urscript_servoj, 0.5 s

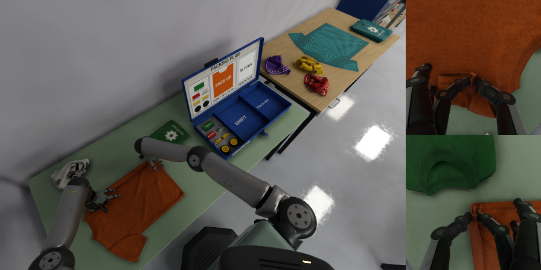R joints 89 -9 -132 32 -56 26 -37, 729 -44 42, 17 0 -98, -98 -2 -17, 0, tips 0 -10 146, 23 78 145, 0 6 148, -23 78 145. L joints 94 24 -125 58 -64 17 49, 660 291 36, 0 5 -100, -19 98 5, 0, tips 0 9 146, 23 -80 145, 0 -8 148, -23 -78 145. Torso joints 736. Base. Camera 202 31 1053, 39 -35 -85, -64 -77 3
servoj([1.5557, -0.1656, -2.3120, 0.5586, -0.9789, 0.4562, -0.6476]) # right
rq_move(255) # right
set_thumb([0.000, -0.010, 0.146]) # right
set_index([0.023, 0.078, 0.145]) # right
set_middle([0.000, 0.006, 0.148]) # right
set_ring([-0.023, 0.078, 0.145]) # right
servoj([1.6373, 0.4176, -2.1731, 1.0185, -1.1212, 0.2972, 0.8530]) # left
rq_move(255) # left
set_thumb([0.000, 0.009, 0.146]) # left
set_index([0.023, -0.080, 0.145]) # left
set_middle([0.000, -0.008, 0.148]) # left
set_ring([-0.023, -0.078, 0.145]) # left
set_torso([0.736])
set_base([0.000, 0.000, 0.0000])

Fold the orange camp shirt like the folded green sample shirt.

servoj([1.5988, -0.1481, -2.2868, 0.6074, -1.0435, 0.5008, -0.6641]) # right
set_thumb([0.000, 0.010, 0.136]) # right
set_middle([0.000, -0.023, 0.131]) # right
set_ring([-0.023, 0.079, 0.145]) # right
servoj([1.6889, 0.4541, -2.1632, 1.1583, -1.1968, 0.2076, 0.9480]) # left
set_thumb([0.000, -0.009, 0.136]) # left
set_index([0.023, -0.081, 0.144]) # left
set_middle([0.000, 0.021, 0.131]) # left
